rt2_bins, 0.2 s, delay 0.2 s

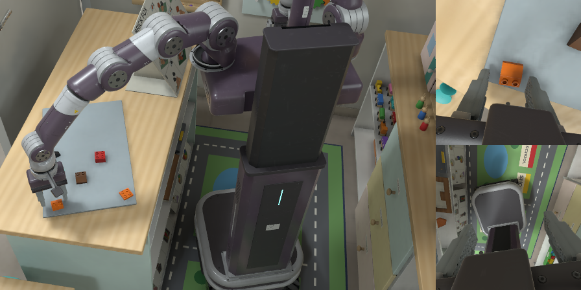R 328 -119 959, 0 0 -100, 0 -100 0, 94. L -155 677 831, 0 0 -100, 21 -98 0, 51. Base. Camera -1070 445 2065, 64 -17 -75, -18 -98 6

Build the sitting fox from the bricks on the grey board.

0 128 128 128 128 128 128 0 129 126 125 128 130 126 127 128 128 128
